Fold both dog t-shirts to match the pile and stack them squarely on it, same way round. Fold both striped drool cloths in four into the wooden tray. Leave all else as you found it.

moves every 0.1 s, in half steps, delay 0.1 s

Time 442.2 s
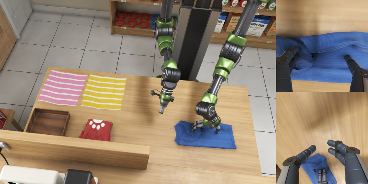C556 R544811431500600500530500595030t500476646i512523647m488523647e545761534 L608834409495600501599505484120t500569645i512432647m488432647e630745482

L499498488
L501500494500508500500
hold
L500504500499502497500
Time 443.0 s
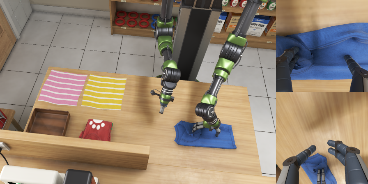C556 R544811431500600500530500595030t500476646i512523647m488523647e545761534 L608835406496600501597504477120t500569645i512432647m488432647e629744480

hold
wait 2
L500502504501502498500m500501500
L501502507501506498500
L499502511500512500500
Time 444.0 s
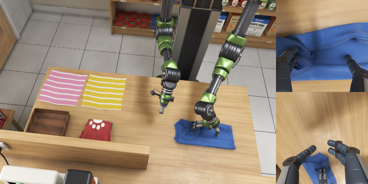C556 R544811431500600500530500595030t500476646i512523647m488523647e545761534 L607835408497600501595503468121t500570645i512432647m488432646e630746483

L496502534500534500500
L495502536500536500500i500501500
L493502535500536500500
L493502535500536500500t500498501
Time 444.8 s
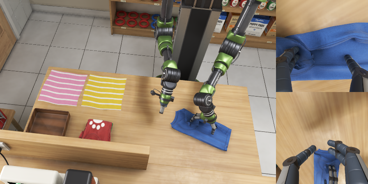C556 R544811431500600500530500595030t500476646i512523647m488523647e545761534 L605835417497600502579503438120t500569646i512432647m488432646e635754497

L498502517500514500500
hold
L501504507500504500500
Lm500500501
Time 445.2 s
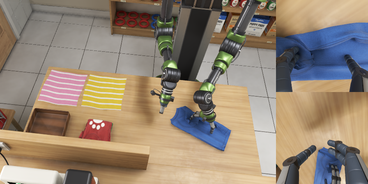C556 R544811431500600500530500595030t500476646i512523647m488523647e545761534 L604835419497600502574503433120t500569646i512432647m488432646e637755500

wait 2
L502502505500504500500
L501502507500506500500m500501500
L499502511500510500500
L499502515501514498500
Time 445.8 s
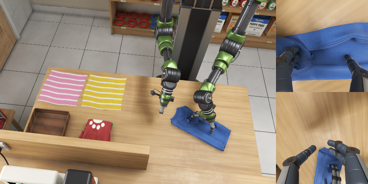C556 R544811431500600500530500595030t500476646i512523647m488523647e545761534 L604835419497600502573503432120t500569646i512432647m488432647e637755501

L499504520501518498500
L498504521501522498500
L496502525500528500500t500499500
L497502528500532500500
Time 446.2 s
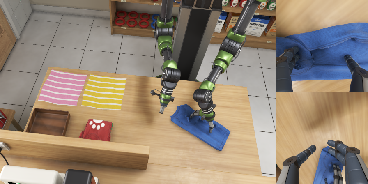C556 R544811431500600500530500595030t500476646i512523647m488523647e545761534 L604835421498600502567503426120t500569646i512432647m488432647e638756503

L495502531500536500500
L494502533500538500500t500499500
L494504537500542500500
L494502537500544500500m500499500
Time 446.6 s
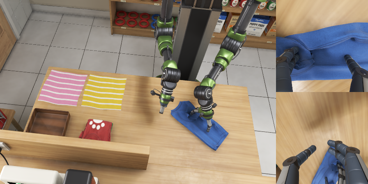C556 R544811431500600500530500595030t500476646i512523647m488523647e545761534 L603835425498600503554503416120t500569645i512432647m488432647e641758508

L494502537500546500500
L493502539500546500500
L493502539500546500500
L493502539500546500500
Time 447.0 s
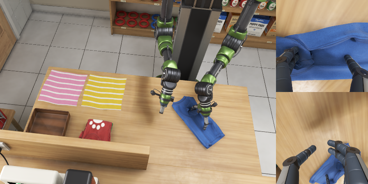C556 R544811431500600500530500595030t500476646i512523647m488523647e545761534 L602835430499600503533503406120t500569645i512432647m488432647e644760514

L493502539500546500500
L493504539500546500500
L492502537500544500500
L493502535500542500500m500500499
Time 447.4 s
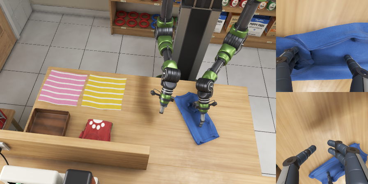C556 R544811431500600500530500595030t500476646i512523647m488523647e545761534 L600835435499600503510504401120t500569645i512432647m488432647e648761520

L494502533500540500500
L496502534500538500500t500500501
L496502529500534500500
L497502528500532500500
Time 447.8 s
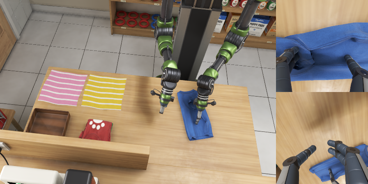C556 R544811431500600500530500595030t500476646i512523647m488523647e545761534 L599835440500600503488503401120t500569645i512432647m488432646e651761524

L497502523500526500500t500499500
L496502520500522500500m500500501
L498502517500516500500t500498500
L498502512500512500500
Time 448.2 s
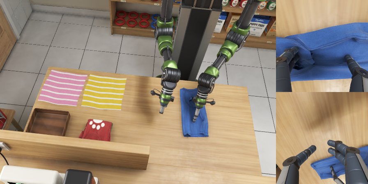C556 R544811431500600500530500595030t500476646i512523647m488523647e545761534 L598835443501600503474503404121t500570646i512432647m488432646e653762527

hold
L501502507
hold
hold
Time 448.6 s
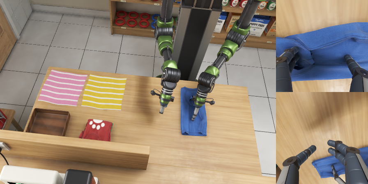C556 R544811431500600500530500595030t500476646i512523647m488523647e545761534 L598835444501600503469503405120t500569646i512432647m488432647e653762527

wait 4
R502498501 L503496504i500501500m500501500
R504498497 L503488504t500498500i500503500m500502500
R505498494 L503476504t500491502i500507502m500506502
R509498491 L502464501t500481503i500514503m500513503
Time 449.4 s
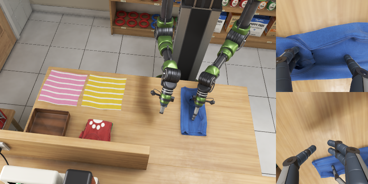C556 R544811431500600500530500595030t500476646i512523647m488523647e545761534 L598834445501600503469503405116t500567646i512434647m488434647e653762528

R511498488 L502454501t500475503i500519503m500519503
R514498487 L502452501t500483501i500514501m500514501
R515500485 L504456502t500510497i500494497m500495497
R516500486 L504464502t500507498i500494498m500494498
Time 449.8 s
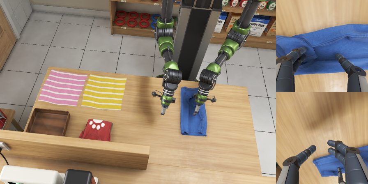C556 R546811429500600500530500595030t500476646i512523647m488523647e546761532 L598828444501600503469503405077t500544649i512451649m488451650e654762529

R516500486 L503476499t500512497i500492497m500493497
R519500485 L504486497t500503499i500500499m500500499
R521502486498498499500 L505492491499498502500t500498500i500502500m500502500
R524504485 L505494487t500498500i500503500m500502500
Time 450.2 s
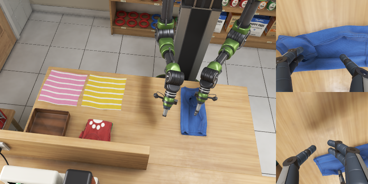C556 R549811426500600500530500595030t500476646i512523647m488523647e546761530 L599824444501600503469503405096t500557646i512444647m488444647e654762529

R526504484498496499500 L506494480498496504500t500497500i500503500m500503500
R527506483497496496500 L506496476498496504500t500491500i500508500m500508500
R530508482497494496500 L507496470500494504500t500497500i500504500m500504500
R531510480497494496500 L506496467500494504500t500497500i500504500m500504500
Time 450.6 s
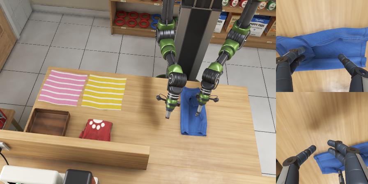C556 R552812424501600499528501596030t500476646i512523647m488523647e547761527 L600824441499600502471502404084t500550646i512450647m488449647e654762528

R534510479496494495500 L507496461498494504500t500497500i500504500m500504500
R535512480496494495500 L508496459497492505500i500504500
R537512481496492495500 L507496456497492505500i500505500m500504500
R538512479496492495500 L508496455496492507500t500497500i500505500m500504500
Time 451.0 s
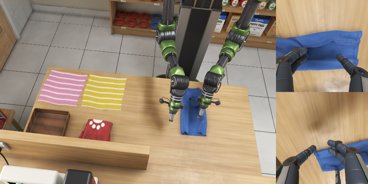C556 R558814420503600498525502597030t500476646i512523647m488523647e547760525 L600823435497600502474501403077t500547646i512454647m488453647e652762525

R538514479496492495500 L507498452496492507500t500497500i500505500m500504500
R538514479496492495500 L508498450496490507500t500493500i500505500m500508500
R537514481496492495500 L508498450497490505500t500496500i500505500m500505500
R537514481496492495500t500499500i500501500m500501500 L508496450497490505500t500493500i500505500m500508500
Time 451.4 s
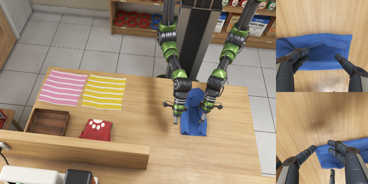C556 R563817417505600496521503598030t500476646i512523647m488523647e548760522 L601823427493600500479499402066t500542646i512459647m488459647e650761521

R534514482496492495500 L508496450497490505500t500496499i500505500
R536514483496492495500 L507496452496492507500t500495499i500505500m500505500
R534512482497492494500 L508498455496492507500t500495500i500505500m500505500
R533512484497492494500 L506498454495492504500t500495500i500505500m500505500
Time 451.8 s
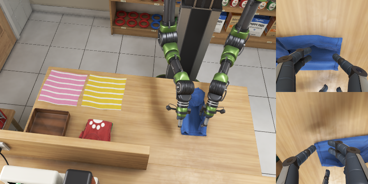C556 R569819414508600494517505598032t500475646i512524647m488524647e549759520 L603823419490599499483497401054t500536645i512465647m488465647e648761516

R530512486497492494500 L506498458495492504500t500495500i500505500m500506500
R527512487 L505496460495492504500t500495500i500505500m500506500
R524510488497494496500 L505498464497492505500t500495500i500506500m500505500
R522508489497494496500 L505498469t500497499i500503499m500503499
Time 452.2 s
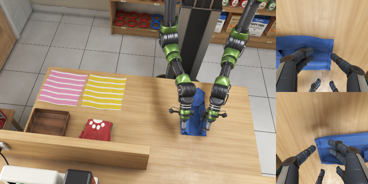C556 R574821411511599493513505599032t500475646i512524647m488524647e550758517 L604823413487599496488495401042t500530646i512471647m488472647e647760512

R518506491 L505498473498494504500t500490497i500508498m500508498
R514506494496496498500 L505498478t500498499i500502499m500503499
R512504495 L504498484497496501500t500494499i500505499m500505499
R508504497498498499500 L501498489t500501502i500500501m500499501
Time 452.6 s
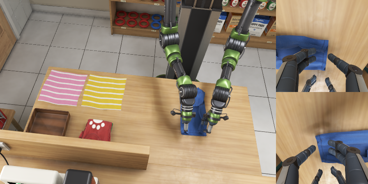C556 R577822410512599492511507599032t500475646i512524647m488524647e551758515 L604823408486599495491494401030t500524644i512476646m488477646e646759509

Lt500496500i500503500m500503500
R502500501 Lt500502501i500499501m500498501
hold
hold
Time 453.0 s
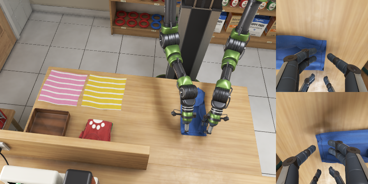C556 R577823409513599492510507599032t500475646i512524647m488524647e552758515 L604823407486599494492493401028t500523645i512477646m488478646e646759508

R502502501502500501500 L500502500502500501500
R503506499504500502500 L501506498503500499500
R502512496508498502500 L500514496506500497500
R504518493510498503500t500501500m500499500 L500520496510502494500
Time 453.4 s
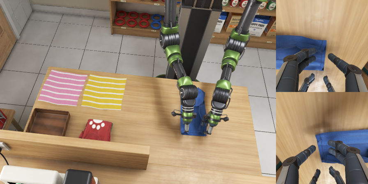C556 R578823409512599493510506599032t500475646i512524647m488524647e552757514 L604823407486599495492494401031t500524645i512477646m488477647e646759507

R504526493512498504500 L499526493511502492500
R504528493513500505500 L497528492511502492500m500501500
R504528493511500506500 L499528493510502494500i500501500
R503526495509500505500 L498524495509500496500
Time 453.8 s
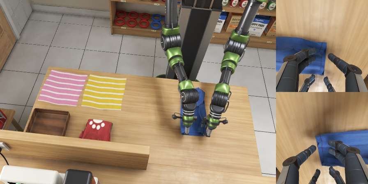C556 R578827408510599499509500600030t500476646i512524647m488523647e553756509 L604827405490599501491500400031t500525645i512477646m488477647e644757503

R502522496505498503500 L499522497506500497500
R501520498504498500500 L500518500504500497500
R499518497 L499518502
R498516499503500499500 L500518504503500499500
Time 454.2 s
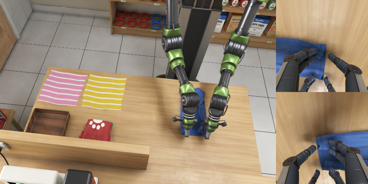C556 R578831407509600503509496600030t500476646i512524647m488523647e554754505 L604831405491600505490504401030t500525645i512477646m488477647e642756499

R498516499 L499516502
R500514500 L501516503
R500514500 L499512502
R500512500 L501512503
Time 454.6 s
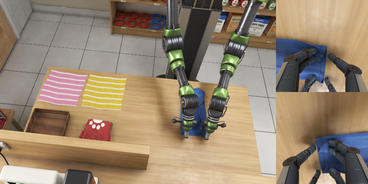C556 R578834407509600504509495600030t500476646i512524647m488523647e555753503 L604834405492599506490505401030t500525645i512477646m488478647e642755497

R500510500 L501508503
L501506503
R499504502502500501500i500499500 Li500499500
hold
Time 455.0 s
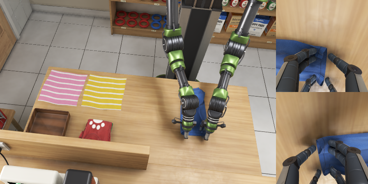C556 R578835406509600504509495600031t500476646i512524647m488523647e555752502 L604835405492599506490505401030t500525645i512478646m488478647e642755497

Ri500499500 Lm500499500
Li500499501
Ri500498500
Li500499501
hold
Rt500501500i500499500 Lt500498500i500501500m500501500
R500504504t500505498i500496499m500496499 L500504504t500495499i500503499m500504499
R501506507t500510497i500492498m500492498 L501504507t500498500i500503500m500503500
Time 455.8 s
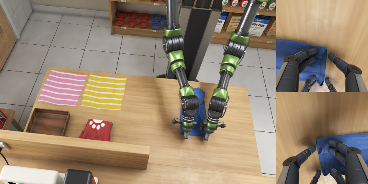C556 R578835406509600505509494599030t500476646i512524647m488523647e555752501 L604835405492599506491505401030t500524645i512478646m488477647e641755497

R500506509t500515494i500488496m500488496 L500504509t500497500m500503500
R500504509t500518493i500485496m500485495 L502504510t500492498i500507499m500506499
R500504509t500515494i500487496m500487496 L502504510t500500501i500499500m500500501
R502502510i500490498 L502504510t500493498i500505499m500506499
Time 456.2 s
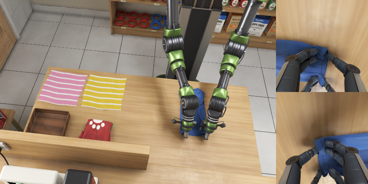C556 R578836407509600505509494599005t500490640i512514643m488512643e555752502 L604835406492599506491505401021t500519645i512482646m488482646e642755497

R502502510t500507498i500492498m500492498 L502504510t500487494i500510497m500511496
R501500512 L501502512t500481491i500514496m500515494
R501502512t500508497i500493498m500491497 L501502512
R501502512t500509497i500493498 Lt500491497i500509498m500508498
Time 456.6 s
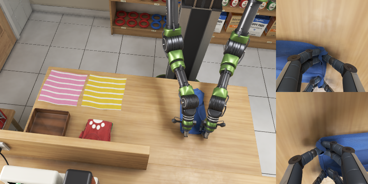C556 R578836408509600505509495599000t500495640i512508643m488508643e555753503 L604836407492599506491505401000t500507640i512489643m488491643e642756499

R501502512i500492498m500491497 L502502510
R501502512t500510496m500490496 L502502510i500508497m500509497
R501504512i500491497 L501502512t500489496i500509497m500510496
R501504512t500511495m500489496 L501502512
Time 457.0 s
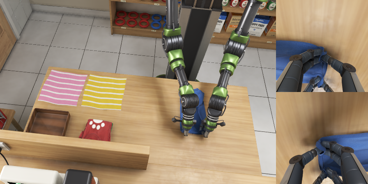C556 R579836409509600504509495599000t500495641i512507643m488508644e554754505 L605836408492600505490505401000t500507641i512491643m488492644e642756500

R501504512 L501502512t500489495i500509497
R500504513 L501502512t500489495i500510497m500511496
Ri500491496
Rm500489495 Li500510496
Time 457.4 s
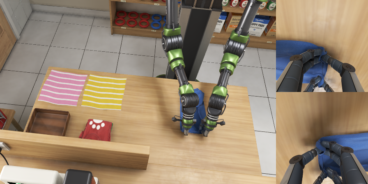C556 R579836410509600504509495599000t500495641i512507644m488508644e554754506 L604836409492600505490504401000t500507641i512492644m488492644e643757501

L502504505t500487494i500510496m500511495
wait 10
R502502505500500500500 L502502505
R501500507498500499500 L502498505
R501494512 L503492508498500499500i500511496
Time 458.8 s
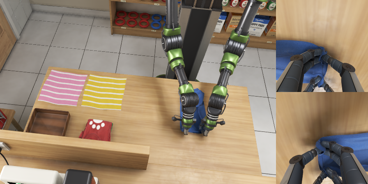C556 R579836411509600504509495599000t500494641i512507644m488508644e554754506 L604835410492600505490505401000t500507642i512492644m488492645e643757502

R501488514496500500500 L503488508497500501500
R501482514 L502482510496500500500m500512495
R501478514495500502500t500512494 L500478509495500502500
R501474514493502501500 L500472509493500501500
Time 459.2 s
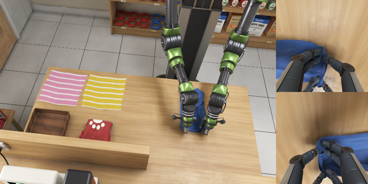C556 R579834413509600503509497600000t500495641i512507644m488508644e554756509 L605834411492600504490503401000t500507642i512492645m488493644e644757503

R502472517493502501500 L502472513493500501500
R501468519491502500500 L502468517491500500500
R500464521490500502500 L501466519490498502500
R502466522490500502500 L502466522490498502500
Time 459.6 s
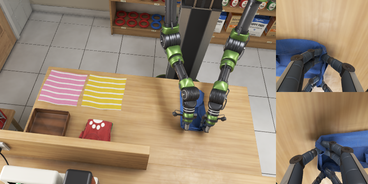C556 R579830415508600499509501600000t500495641i512507644m488508644e553757514 L605830412491600500490499400000t500507642i512492645m488493645e645759507

R502466522490500502500 L500466521490498502500
R502472517491500500500 L501472519491500500500
R500478513 L500478513
hold
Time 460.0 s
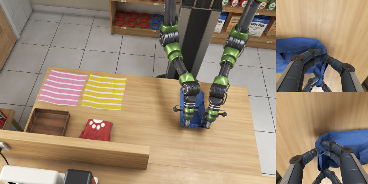C556 R579825417508599493509506599000t500495641i512507644m488508644e551759520 L605825415491599495491494401000t500507642i512492645m488493645e647760513

hold
R501498503
L501498503
hold
